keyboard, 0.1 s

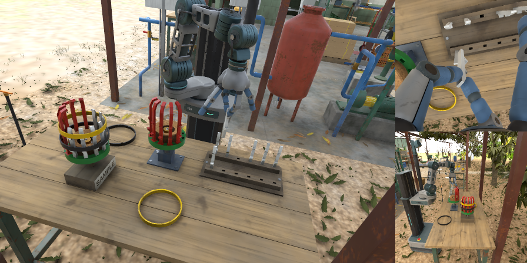R 159 426 788, 1 100 0, 34 -1 -94, 2, tips 0 -10 157, 102 0 154, 0 11 157, -107 0 151. Base. Camera 714, 6 56 83, 99 -10 0

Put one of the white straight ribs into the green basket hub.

> a26 r4 w2 q10 x2
